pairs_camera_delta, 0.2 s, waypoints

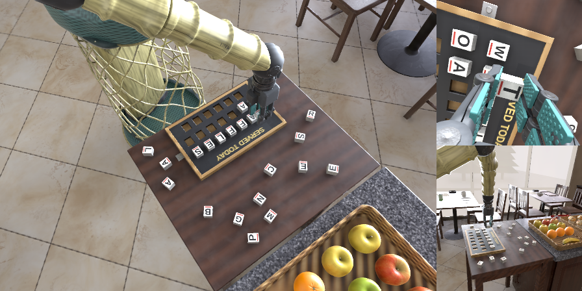R 134 -106 963, 6 47 88, 57 71 -41, 29. Base. Camera 1768, -4 -46 -89

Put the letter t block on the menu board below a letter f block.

position x=-53 y=-16 z=+19 rotation rx=+0.1 ry=-0.4 rz=+0.0 grip=-9 | base forward=+0 left=+0 turn_left=+0.0
